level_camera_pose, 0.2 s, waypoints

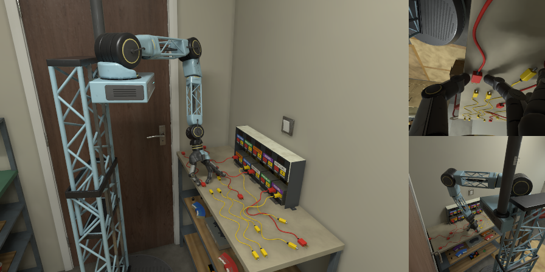R 3 713 1234, 18 93 -34, 88 1 48, 29, tips 0 -27 175, 30 125 156, 0 25 178, -30 122 159. Base. Camera 737, 1 34 94, 100 -2 0
R501678558518593466588501548029t500500500i500500500m500500500r500500500 B500500500

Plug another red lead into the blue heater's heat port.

R501679558518593467588500548023t500504500i500499501m500495500r500503498
